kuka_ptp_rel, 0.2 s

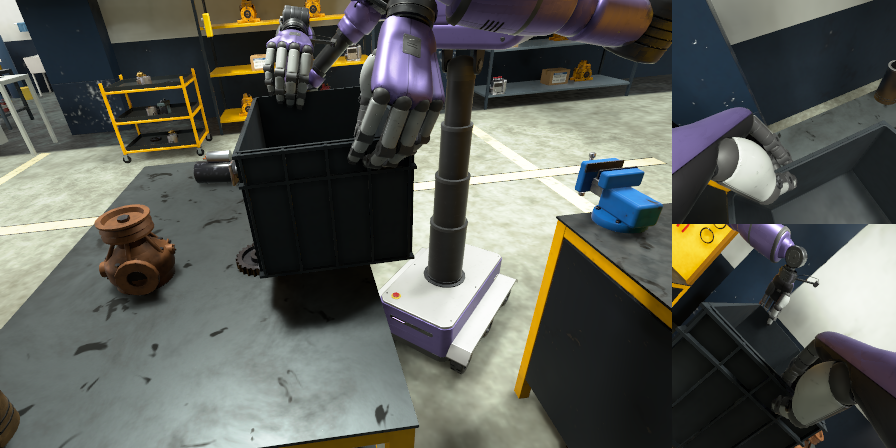R joints 24 39 -15 135 48 -70 -1, 681 -235 1279, 43 16 -89, 61 67 42, 1, tips 26 70 217, 36 96 220, 7 98 219, -22 103 212, -49 96 191. L joints 78 28 -66 86 49 -91 101, 942 192 1278, 10 -39 -91, -72 -67 21, 0, tips 26 -69 217, 38 -94 219, 7 -96 218, -22 -96 212, -48 -93 190. Torso joints 709. Camera 1525 626 1539, -65 -57 -50, -63 77 -7

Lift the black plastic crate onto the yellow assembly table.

R: PTP_REL {A1 -4.74, A2 4.42, A3 5.89, A4 0.90, A5 5.34, A6 2.75, A7 -2.33}
R: GRIP(0.0)
L: PTP_REL {A1 0.13, A2 -2.58, A3 -0.68, A4 1.19, A5 -0.85, A6 -1.68, A7 2.96}
L: GRIP(0.6)
